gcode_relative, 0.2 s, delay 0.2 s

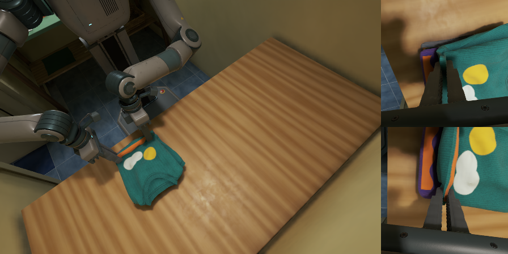R 584 -312 887, 19 16 -97, 98 -8 18, 8. L 590 -169 887, 17 -11 -98, 98 -5 17, 9. Base. Camera 994 -191 1540, -43 23 -87, 64 76 -11

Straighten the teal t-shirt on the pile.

T1 G91 G1 X-5.1 Y1.8 Z-1.4 A-0.1 B-3.1 C-0.4 S7.9
T2 G91 G1 X-5.6 Y0.9 Z-1.2 A0.0 B-3.2 C0.5 S8.2
